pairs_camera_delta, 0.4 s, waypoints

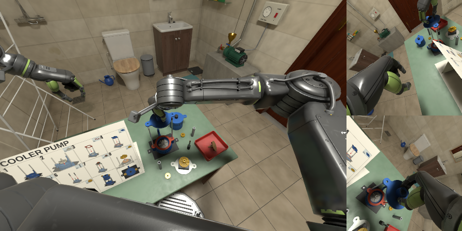R -53 2 498, 13 57 81, -56 -63 54, 24, tips 15 26 124, 24 66 126, 6 63 125, -10 43 56, -21 40 52. L -399 -77 486, 0 64 77, -82 44 -36, 17, tips 15 -24 124, 15 -70 125, 7 -43 74, -10 -41 67, -21 -39 60. Base. Head 11 50. Camera 662, 0 -64 -77

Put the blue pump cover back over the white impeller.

R: position x=-2 y=+4 z=+7 rotation rx=+0.7 ry=-0.6 rz=+1.5 grip=-14 thumb thumb_x=+2 thumb_y=+16 thumb_z=-4 index index_x=-1 index_y=-9 index_z=-3 middle middle_x=+0 middle_y=-6 middle_z=-3 ring ring_x=+0 ring_y=+0 ring_z=+0 little little_x=+1 little_y=+0 little_z=+0 | L: position x=+0 y=+0 z=+0 grip=+1 thumb thumb_x=+0 thumb_y=+0 thumb_z=+0 index index_x=+0 index_y=+0 index_z=+0 middle middle_x=+0 middle_y=+0 middle_z=+0 little little_x=-1 little_y=+0 little_z=+0 | base forward=+0 left=+0 turn_left=+0.0 | head pan=-0.1 tilt=+0.0
